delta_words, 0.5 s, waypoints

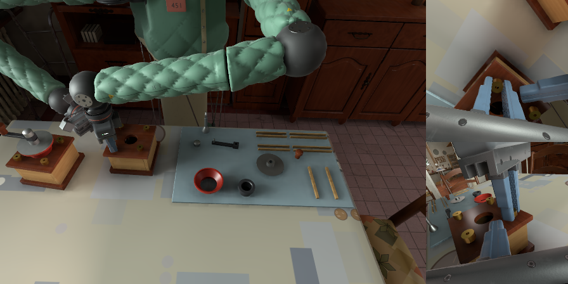R -306 604 553, 82 19 -54, -54 -1 -84, 0. L -287 601 506, 0 100 0, -40 0 92, 17. Base. Camera 716, 2 75 66, 100 -3 0

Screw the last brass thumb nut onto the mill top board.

R left 3 down 10 tipaway 1 tipleft 2 open 1 L right 0 cw 5 close 9 B500500500
